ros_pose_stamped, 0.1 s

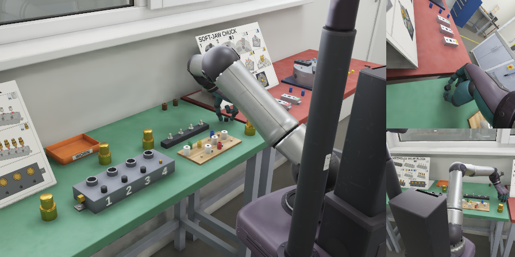R 611 -131 16, 0 0 -100, -38 -93 0, 14, tips 15 26 124, 15 67 126, 7 43 74, -10 40 66, -22 39 59. Base. Camera -491 683 644, 77 -47 -44, -51 -86 2
pose: {position: {x: 0.6115, y: -0.1313, z: 0.0165}, orientation: {x: 0.981, y: -0.193, z: -0.001, w: 0.002}}
gripper: {position: 0.0139}
thumb: {thumb_x: 0.0149, thumb_y: 0.0264, thumb_z: 0.1239}
index: {index_x: 0.0150, index_y: 0.0670, index_z: 0.1258}
middle: {middle_x: 0.0066, middle_y: 0.0435, middle_z: 0.0736}
ring: {ring_x: -0.0100, ring_y: 0.0405, ring_z: 0.0660}
little: {little_x: -0.0215, little_y: 0.0393, little_z: 0.0594}
base: {forward: 0.0000, left: 0.0000, turn_left: 0.000}

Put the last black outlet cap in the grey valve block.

pose: {position: {x: 0.6117, y: -0.1311, z: 0.0161}, orientation: {x: 0.981, y: -0.193, z: -0.001, w: 0.002}}
gripper: {position: 0.0121}
thumb: {thumb_x: 0.0148, thumb_y: 0.0283, thumb_z: 0.1244}
index: {index_x: 0.0149, index_y: 0.0636, index_z: 0.1258}
middle: {middle_x: 0.0065, middle_y: 0.0437, middle_z: 0.0729}
ring: {ring_x: -0.0101, ring_y: 0.0403, ring_z: 0.0654}
little: {little_x: -0.0209, little_y: 0.0393, little_z: 0.0591}
base: {forward: 0.0000, left: 0.0001, turn_left: 0.000}
